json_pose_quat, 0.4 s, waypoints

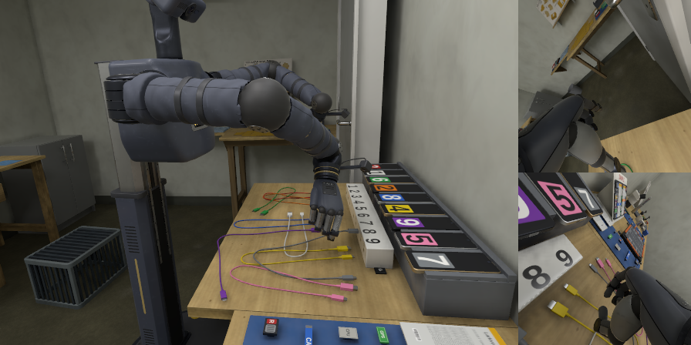R 492 -147 56, -19 -5 -98, 25 -97 0, 7, tips 18 31 106, 18 63 107, 7 43 74, -10 40 66, -21 39 59. L 389 412 144, -18 -7 -98, 34 -94 0, 71, tips 15 12 123, 15 -104 124, 6 -43 74, -10 -40 67, -21 -39 60. Base. Camera 535 -877 432, -26 93 -28, 97 25 -5
{"right": {"position": [0.492, -0.147, 0.056], "rotation": [0.012, 0.987, 0.125, -0.095], "gripper": 0.007, "thumb": [0.018, 0.031, 0.106], "index": [0.018, 0.063, 0.107], "middle": [0.007, 0.043, 0.074], "ring": [-0.010, 0.040, 0.066], "little": [-0.021, 0.039, 0.059]}, "left": {"position": [0.389, 0.412, 0.144], "rotation": [0.018, 0.980, 0.174, -0.094], "gripper": 0.071, "thumb": [0.015, 0.012, 0.123], "index": [0.015, -0.104, 0.124], "middle": [0.006, -0.043, 0.074], "ring": [-0.010, -0.040, 0.067], "little": [-0.021, -0.039, 0.060]}, "base": [0.000, 0.000, 0.000]}

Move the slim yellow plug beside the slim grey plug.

{"right": {"position": [0.490, -0.155, 0.045], "rotation": [0.013, 0.987, 0.126, -0.097], "thumb": [0.018, 0.031, 0.107], "index": [0.018, 0.063, 0.108]}, "left": {"position": [0.389, 0.413, 0.144], "gripper": 0.072, "index": [0.016, -0.106, 0.124], "middle": [0.007, -0.044, 0.075], "ring": [-0.010, -0.039, 0.067], "little": [-0.021, -0.039, 0.059]}}
